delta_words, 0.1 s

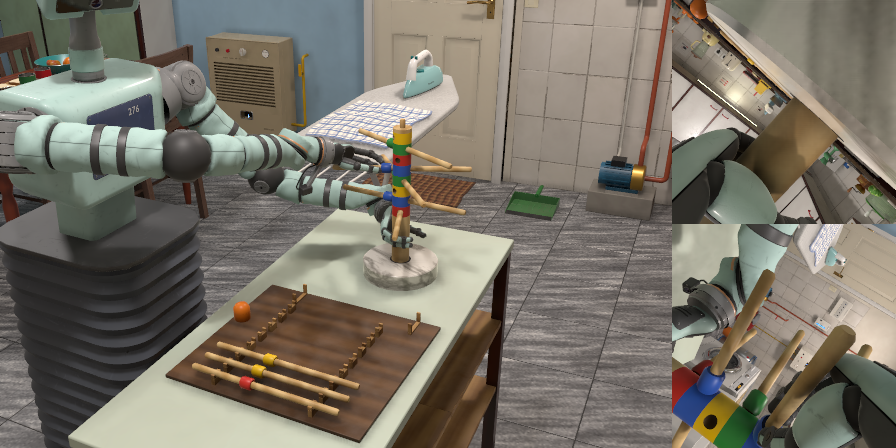R 76 581 1523, 93 30 -20, 21 1 98, 13, tips 12 27 104, 18 52 106, 3 52 105. L 158 740 1491, 75 0 -66, 66 0 75, 36, tips 13 -15 104, 18 -64 105, 4 -63 105. Base. Camera 1657, -1 42 91, 100 2 0

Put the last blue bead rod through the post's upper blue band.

R right 2 near 1 tipaway 0 open 1t500500500i500500500m500500500 L right 0 open 1t500500500i500500500m500500500
